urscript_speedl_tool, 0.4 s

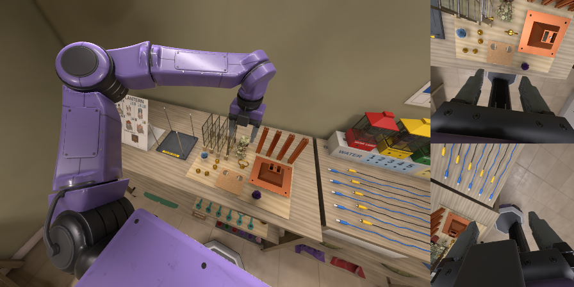R 611 294 81, 0 100 0, 32 0 -95, 94. L 93 361 344, 0 100 0, 91 0 -41, 65. Base. Head 26 50. Camera 693, 0 77 64, 100 0 0

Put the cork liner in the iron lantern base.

speedl(in_tool([0.000, 0.000, 0.000, 0.00, 0.00, 0.00]), a=5) # right
rq_move(0) # right
speedl(in_tool([-0.010, -0.006, 0.254, 0.01, 0.01, 0.00]), a=5) # left
rq_move(79) # left
set_base([0.000, 0.000, 0.000])
set_head([0.00, 0.00])
